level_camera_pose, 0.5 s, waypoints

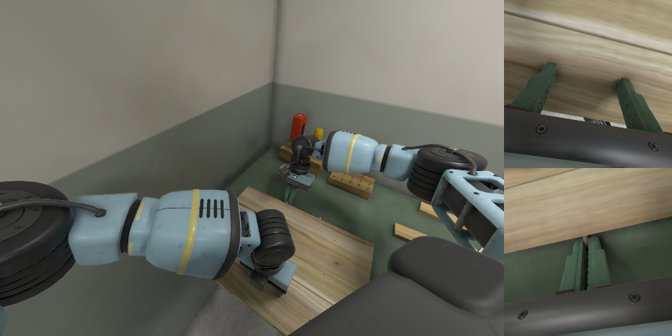R 130 515 431, -19 95 -26, -84 -1 55, 4. L 31 503 166, 0 100 0, 85 0 -53, 70. Base. Head -25 40. Camera 531, 0 64 76, 100 0 0
R533629358481595474416499555004 L508626291500600500585500447070 B500500500 E500500

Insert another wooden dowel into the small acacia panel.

R531629355481594472416499554000 L508629292500600499585500447070
